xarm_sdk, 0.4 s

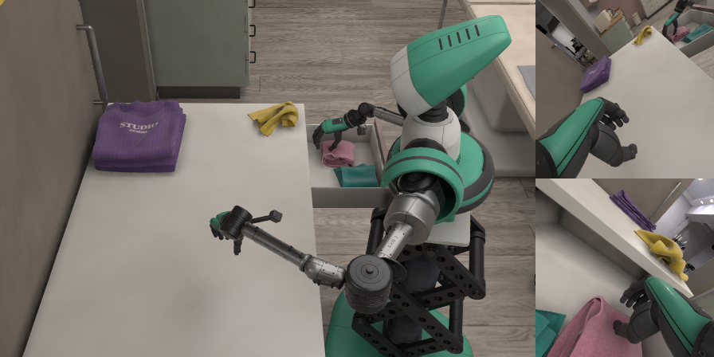R 371 -464 709, 21 3 -98, 96 18 21, 33, tips 15 23 124, 21 71 126, 4 70 126, -13 71 122, -27 73 110. L 485 302 955, 1 -3 -100, -51 86 -4, 41, tips 15 -19 124, 21 -75 125, 4 -75 125, -13 -75 122, -27 -77 109. Base. Camera 134 1310 2139, 19 -72 -67, -97 -26 1
right.set_servo_cartesian([370.6, -464.5, 708.9, 167.8, 0.2, 100.3])
right.set_gripper_position(290)
right.move_thumb(15.2, 22.8, 124.0)
right.move_index(20.7, 70.7, 125.6)
right.move_middle(3.6, 70.4, 125.7)
right.move_ring(-12.7, 71.2, 121.5)
right.move_little(-27.5, 72.7, 109.5)
left.set_servo_cartesian([484.8, 301.8, 955.2, -177.9, -0.2, -149.2])
left.set_gripper_position(360)
left.move_thumb(15.1, -18.9, 124.1)
left.move_index(21.0, -74.5, 125.5)
left.move_middle(4.1, -74.6, 125.1)
left.move_ring(-12.9, -75.0, 121.6)
left.move_little(-27.1, -77.0, 109.5)
base.move(0.0, 0.0, 0.0)

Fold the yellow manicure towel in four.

right.set_servo_cartesian([372.2, -463.5, 710.6, 164.7, 0.2, 100.3])
right.set_gripper_position(289)
right.move_thumb(15.6, 22.5, 124.0)
right.move_middle(3.7, 70.3, 125.7)
right.move_ring(-12.1, 71.0, 121.1)
right.move_little(-27.8, 72.6, 109.0)
left.set_servo_cartesian([484.9, 301.9, 955.2, -177.9, -0.2, -149.2])
left.set_gripper_position(363)
left.move_thumb(15.0, -19.1, 124.1)
left.move_middle(4.5, -74.9, 125.0)
left.move_little(-27.1, -77.1, 109.5)
base.move(0.1, 0.0, 0.0)
